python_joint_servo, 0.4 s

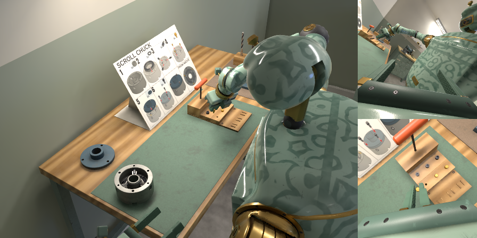R joints 28 98 -48 128 66 -71 -71, 375 -492 86, 37 -31 -87, -62 -78 1, 11. L joints 24 48 -41 106 -57 91 -94, 300 109 175, -41 -89 21, -75 46 47, 110. Torso joints 343. Base. Camera 51 568 897, 32 -72 -62, -92 -39 -2
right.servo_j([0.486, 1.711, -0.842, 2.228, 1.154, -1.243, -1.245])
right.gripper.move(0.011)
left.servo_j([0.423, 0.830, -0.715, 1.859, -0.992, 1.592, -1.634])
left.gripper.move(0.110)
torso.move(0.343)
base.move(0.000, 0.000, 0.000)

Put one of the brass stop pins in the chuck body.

right.servo_j([0.570, 1.386, -0.723, 2.285, 1.318, -1.655, -1.310])
right.gripper.move(0.000)
